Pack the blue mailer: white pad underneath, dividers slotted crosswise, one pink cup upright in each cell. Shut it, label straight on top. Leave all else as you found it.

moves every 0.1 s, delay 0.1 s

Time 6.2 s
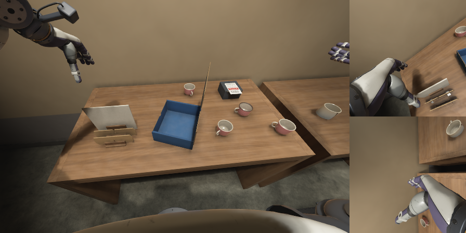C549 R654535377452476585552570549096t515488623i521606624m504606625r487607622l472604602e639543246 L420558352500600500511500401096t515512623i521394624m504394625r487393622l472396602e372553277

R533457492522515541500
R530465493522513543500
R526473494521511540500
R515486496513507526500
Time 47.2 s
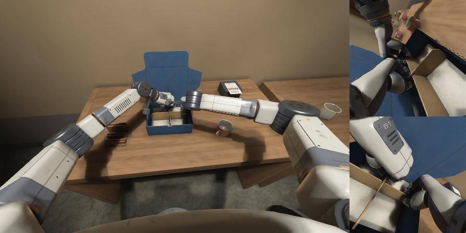C549 R510635373497600505495495600000t515538624i524551625m506552625r490543556l478542551e590578315 L489635378506595530400508495000t515462624i525449626m506449625r490457556l478458551e415592300

Rt500499500i500501500m500501500 Lt500501500i500499500m500499500
Rt500497500i499503500m500504500 Lt500503500i501496500m500497500
Rt500495500i500505500m500506500 Lt500505500i501493501m500495500
Rt500487500i500513500m500514500r500498504l500499502 Lt500514500i500487499m500484500r500502503l501502502
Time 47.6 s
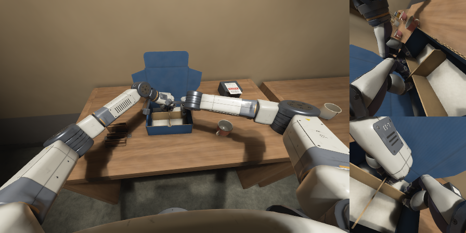C549 R510635373497600504495495600006t515534624i523554625m506556625r490543556l478542551e590578314 L489636378506595529400508495005t515465624i525445626m507446625r490457556l478458551e415592300

Rt500492500i500513500l500498505 Lt500510500i500488499m500486500r500502506l501503504
Ri500509500m500507500r500498507l500499503 Lt500505500i499492499m500491500r500500505l500501504
Rr500499506l500500502 Lm500498500r500500503l500501503
Rr500500503l501500502 Li499499500r500500502
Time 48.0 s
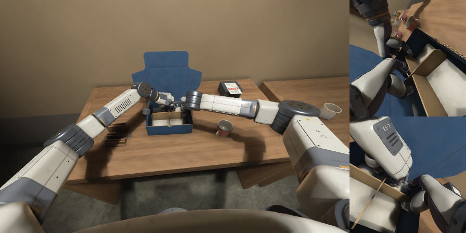C549 R510635373497600505495495600026t515526624i523567625m506567625r490540563l478540555e590578314 L489636378506595529400508495027t515474624i525433625m507432625r490458562l478460555e415592300

R500499500r500500503 Lt500499501r500500502l500500502
R500492500r500500503l500500502 Lr500500502l500500502
R500484500r500500503l500500502 Lr500500502
R500473500r500500501 Ll501500502
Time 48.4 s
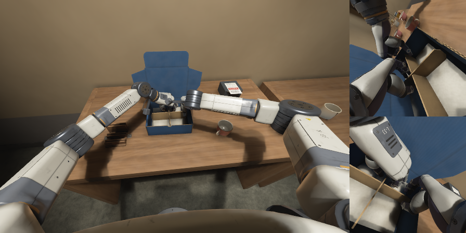C549 R510632373496600505495495600026t515526624i523567625m506567625r490540566l478540558e591577315 L489636378506595529400508495026t515474625i524433625m507432625r490459564l478461558e415592300

R502467500e504482503 Lr500501501
R513464502500495499500l500499501 Lr500501501
R527469503499488498500 Lr500501501l500500501
R544480506499481497500
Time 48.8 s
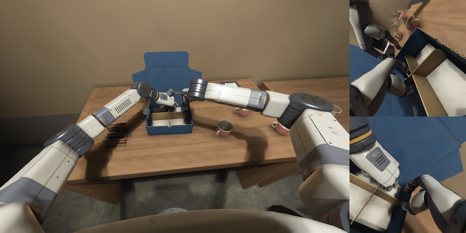C549 R516619374498600504487496599026t515526624i523567625m506567625r490540567l478539559e597569313 L489636378507595529400508495026t515473625i524433625m507432625r490460566l479461559e416592300

R556489507499476497500l501500500
R562494508499473497500
R561494508500473496500e537485469
R549496509500477496500e524488478
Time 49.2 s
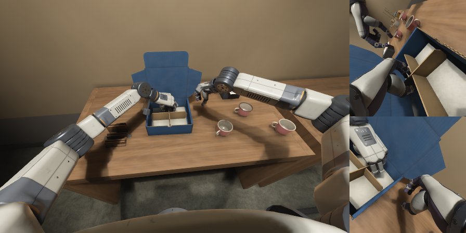C549 R539615377501600503454498589026t515526624i523567625m506567625r490540567l479539559e614563301 L489636378506595529400508495026t515473625i524433625m507432625r490460566l479461560e415592300

R535498509500481497500e513494487
R527498510501483498500e506497494
R526498511501484498500
R521498513502484498500
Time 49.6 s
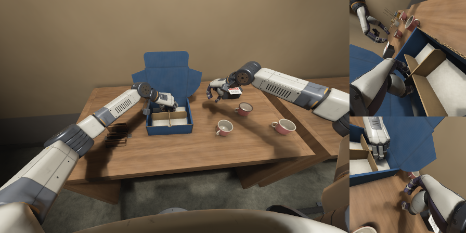C549 R552614381504600505433499575026t515526624i523567625m506567625r490540567l479539559e618561297 L489636378507595529400508495026t515473625i524433625m507432625r490460566l479461560e415592300

R516499516502483497500 L500500500
R512500518502483497500
R511500519502483497500
R508501521502483498500
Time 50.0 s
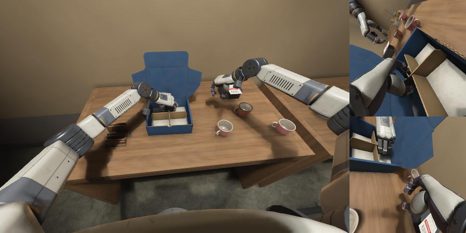C549 R558614388506599508418500557026t515526624i523567625m506567625r490540567l479539559e615563301 L489636378506595529400508495026t515473625i524433625m507432625r490460566l479461560e415592300

R504501523503484498500
R501502525503483498500
R500501526504483498500
R499501528504482498500
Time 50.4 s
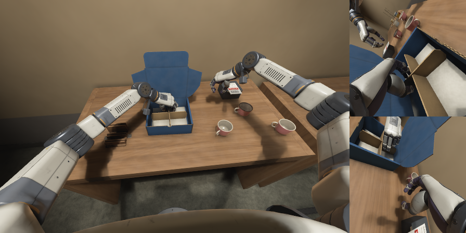C549 R559614398505599514407500536026t515526624i523567625m506567625r490540567l479539559e605565309 L489636378506595529400508495026t515473625i524433625m507432625r490460566l479461560e415592300

R499501531504481498500
R498501528504483499500
R498501521503487499500
R500501512502492499500
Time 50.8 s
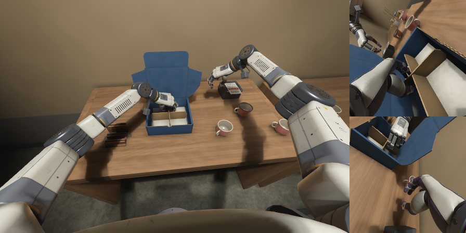C549 R558615409502598519401500513026t515526624i523567625m506567625r490540567l479539559e586564320 L489636378506595529400508495026t515473625i524433625m507432625r490460566l479461560e415592299

hold
hold
hold
R501500501500500500500
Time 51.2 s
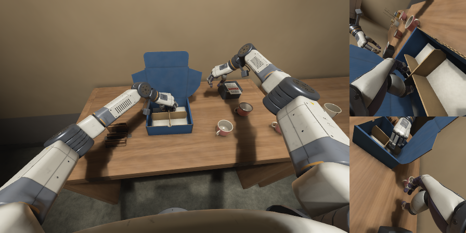C549 R558615411502598520401500510026t515526624i523567625m506567625r490540567l479539559e581563322 L489636378506595529400508495026t515473625i524433625m507432625r490460566l479461560e415592300

hold
L500496500
L500488500
L500477500
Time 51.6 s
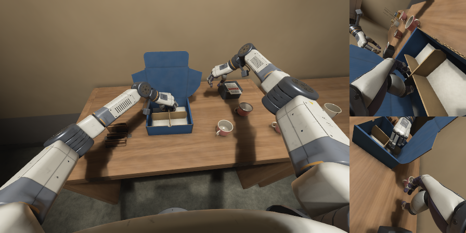C549 R558615411502598520401500510026t515526624i523567625m506567625r490540567l479539559e581563322 L489634378507595529400508495026t515473625i524433625m507432625r490460566l479461560e415592300

L499469499500499500500
L492465495499497500500
L479465488497492501500
L464470481496487501500e460486487
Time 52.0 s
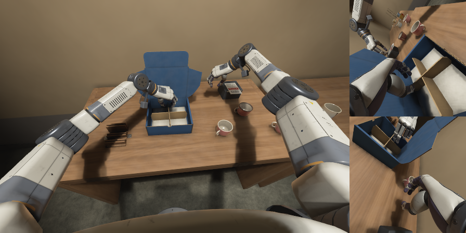C549 R558615411502598520401500510026t515526624i523567625m506567625r490540567l479539559e581563322 L486621376505596528401508490026t515473625i524433625m507432625r490460566l479461560e409587300

L454477474494484500500
L449482470493482500500
L447484469493481500500
L447484470493481500500
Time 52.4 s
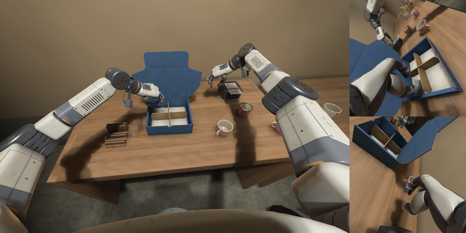C549 R558615411502598520401500510026t515526624i523567625m506567625r490540567l479539559e581563322 L466612364498598521406506465026t515473625i524433625m507432625r490460566l479461560e390583289

L448485470493481499500
L448484470493481498500
L447484470493481498500
L447484471494481498500
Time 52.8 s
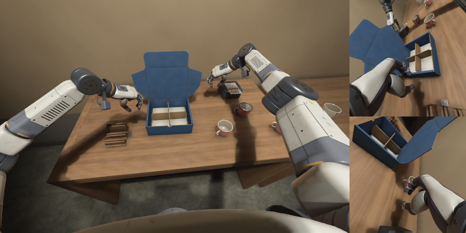C549 R558615411502598520401500510026t515526624i523567625m506567625r490540567l479539559e581563322 L444606351496599511419504441026t515473625i524433625m507432625r490460566l479461560e374578273

L447484470494481498500e469478455
L450485471494482497500e472476454
L452485473494483497500
L461488478495487497500
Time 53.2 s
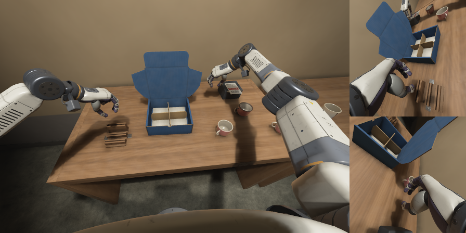C549 R558615411502598520401500510026t515526624i523567625m506567625r490540567l479539559e581563322 L424599339499600503437501422026t515473625i524433625m507432625r490460566l479461560e363569254

L473492485497491498500
L485496492498494499500
hold
hold
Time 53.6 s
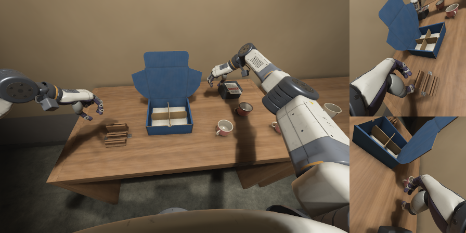C549 R558614411502598520401500510026t515526624i523567625m506567625r490540567l479539559e581563322 L416597335500600500445500417026t515473625i524433625m507432625r490460566l479461560e360565247

hold
hold
hold
R501500499
R503500499 L502500501500501500500 B500500502
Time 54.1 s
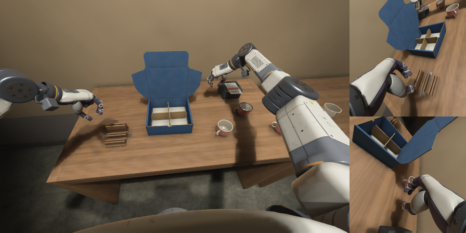C549 R558614411502598520401500510026t515526624i523567625m506567625r490540567l479539559e581563322 L416597335500600500445500417026t515473625i524433625m507432625r490460566l479461560e360565247

R506501498500501500500 L504500502 B500500504
R507500498 L505500504500501500500 B500500505
R509500497500501500500 L505500504500501500500 B500500506
R511500497500502500500 L506500505500502500500 B500500508
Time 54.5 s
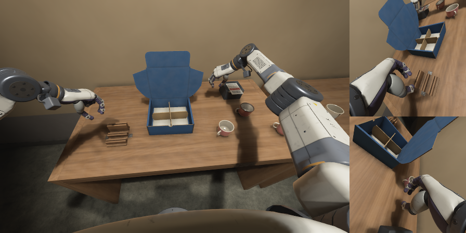C549 R561615410502598520401500511026t515526624i523567625m506567625r490540567l479539559e584564320 L418597336500600499443500418026t515473625i524433625m507432625r490460566l479461560e361566249

R514500495500503500500 L508500506500502500500 B500500510
R515500495e517499491 L510500507500502500500 B500500511
R517500494500502500500e517497492 L511500507500503500500 B500500512
R518500493500503500500e519498491 L512500507500503500500 B500500513
